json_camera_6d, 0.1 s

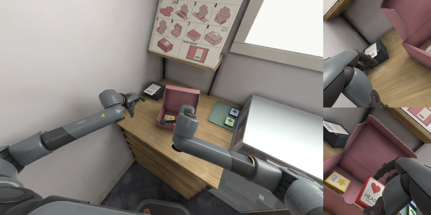R 112 56 633, 7 47 88, 26 -86 44, 42, tips 17 7 124, 27 85 125, 6 45 64, -14 43 57. L -144 -2 705, 7 55 83, -39 78 -49, 71, tips 17 13 122, 29 -105 124, 6 -44 74, -13 -40 67. Base. Camera 1376, 0 -68 -73
{"right": {"position": [0.112, 0.056, 0.633], "rotation": [-0.962, -0.199, 0.187, 0.263, -0.860, 0.436], "gripper": 0.042, "thumb": [0.017, 0.007, 0.124], "index": [0.027, 0.085, 0.125], "middle": [0.006, 0.045, 0.064], "ring": [-0.014, 0.043, 0.057]}, "left": {"position": [-0.144, -0.002, 0.705], "rotation": [0.916, 0.293, -0.274, -0.394, 0.779, -0.487], "gripper": 0.071, "thumb": [0.017, 0.013, 0.122], "index": [0.029, -0.105, 0.124], "middle": [0.006, -0.044, 0.074], "ring": [-0.013, -0.040, 0.067]}, "base": [0.000, 0.000, 0.000]}

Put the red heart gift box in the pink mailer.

{"right": {"position": [0.112, 0.056, 0.633], "rotation": [-0.962, -0.199, 0.187, 0.263, -0.860, 0.437], "gripper": 0.026, "thumb": [0.018, 0.019, 0.124], "index": [0.026, 0.075, 0.125], "middle": [0.006, 0.045, 0.064], "ring": [-0.013, 0.043, 0.057]}, "left": {"position": [-0.144, -0.002, 0.705], "rotation": [0.916, 0.292, -0.274, -0.394, 0.779, -0.487], "gripper": 0.071, "thumb": [0.016, 0.013, 0.122], "index": [0.028, -0.105, 0.123], "middle": [0.006, -0.044, 0.074], "ring": [-0.013, -0.040, 0.067]}, "base": [0.000, 0.000, 0.000]}
